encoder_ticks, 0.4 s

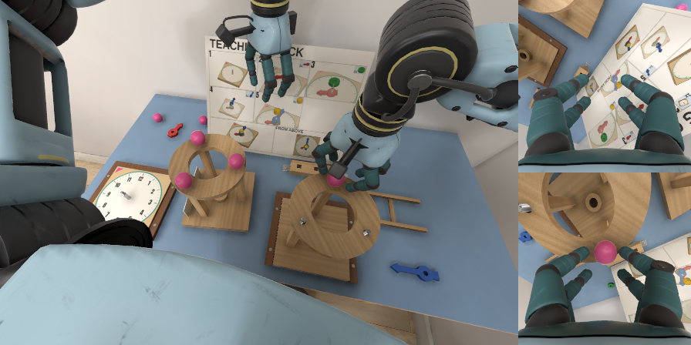R joints 102 28 -81 118 -79 99 -160, 359 -46 203, 8 -3 -100, 33 95 0, 39, tips 19 -28 131, 19 27 131, -19 27 131, -19 -27 131. L joints 124 36 -108 91 -63 92 98, 484 149 250, 1 -1 -100, 69 72 0, 42, tips 19 29 131, 19 -29 131, -19 -29 131, -19 29 131. Torso joints 541. Head 21 58. Camera 118 25 517, 49 19 -85, 36 -93 0
3207,2370,1122,3390,1153,3176,225,39,19,-28,131,19,27,131,-19,27,131,-19,-27,131,3456,2454,824,3089,1328,3094,3168,42,19,29,131,19,-29,131,-19,-29,131,-19,29,131,541,2290,2709

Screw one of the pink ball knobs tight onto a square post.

3205,2369,1123,3389,1150,3176,200,37,19,-25,131,19,24,131,-19,24,131,-19,-24,131,3456,2454,824,3089,1328,3094,3168,42,19,29,131,19,-29,131,-19,-29,131,-19,29,131,541,2290,2709
